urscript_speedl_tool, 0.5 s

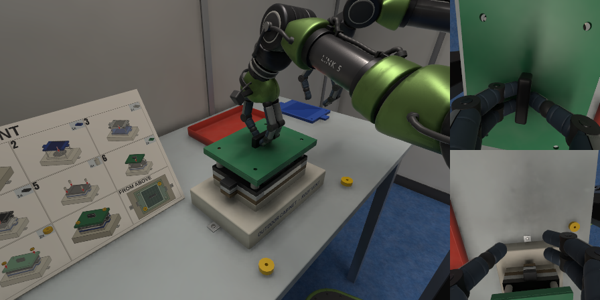R 247 268 693, 0 100 0, 68 0 -73, 43, tips 0 -31 145, 12 29 146, -12 30 147. L 71 295 530, 6 100 -6, -68 9 73, 7, tips 0 11 144, 12 -13 146, -12 -13 146. Base. Camera 467, -2 53 85, 100 4 0

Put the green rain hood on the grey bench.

speedl(in_tool([0.000, 0.000, 0.000, 0.00, 0.00, 0.00]), a=5) # right
rq_move(167) # right
set_thumb([0.000, 0.000, 0.000]) # right
set_index([0.000, 0.000, 0.000]) # right
set_middle([0.000, 0.000, 0.000]) # right
speedl(in_tool([0.058, -0.013, -0.120, -0.01, -0.02, -0.30]), a=5) # left
rq_move(255) # left
set_thumb([0.000, 0.000, 0.000]) # left
set_index([0.000, 0.000, 0.000]) # left
set_middle([0.000, 0.000, 0.000]) # left
set_base([0.000, 0.000, 0.000])
